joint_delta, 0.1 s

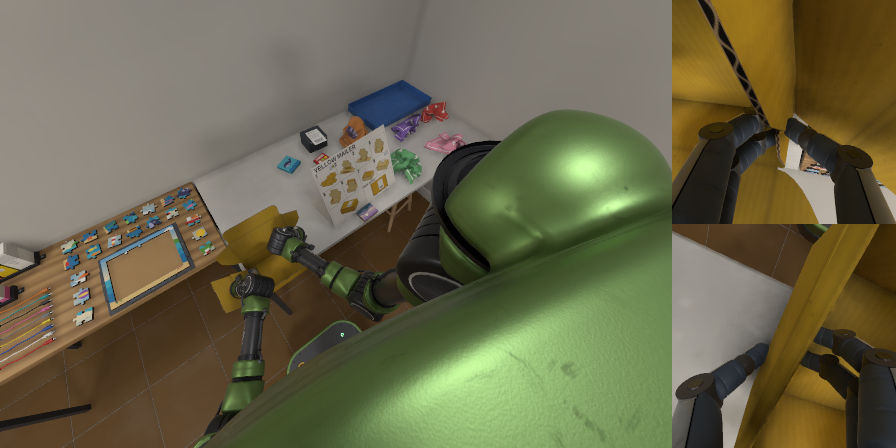R joints -19 4 82 -40 -80 -95, 497 -147 22, 1 1 -100, -48 88 0, 31, tips 0 -21 144, 12 33 147, -12 20 145. L joints -32 -5 90 -46 -75 -42, 510 70 48, 58 -19 -80, 14 98 -13, 0, tips 0 7 143, 12 -7 146, -12 -6 147. Torso joints 716. Base. Camera 86 -39 925, 41 -30 -86, -59 -80 0

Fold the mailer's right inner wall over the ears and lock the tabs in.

R509466531511592389487t500520492i500477494m500488496 L502505489501500498500t500482491i500519490m500516492 B500500500
